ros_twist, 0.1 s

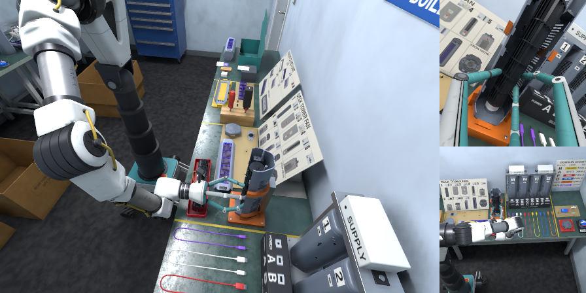R 580 -382 125, 100 3 3, 3 -100 0, 43, tips 0 -35 200, 18 18 198, -16 18 198. Base. Camera 500 -735 754, -5 67 -74, 99 12 4

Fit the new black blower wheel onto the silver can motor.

twist: {linear: {x: 0.000, y: 0.000, z: 0.000}, angular: {x: 0.00, y: 0.00, z: 0.00}}
gripper: {position: 0.066}
thumb: {thumb_x: 0.000, thumb_y: 0.013, thumb_z: -0.006}
index: {index_x: 0.025, index_y: -0.001, index_z: -0.009}
middle: {middle_x: -0.028, middle_y: 0.000, middle_z: -0.009}
cmd_vel: {linear: {x: 0.000, y: 0.000}, angular: {z: 0.00}}
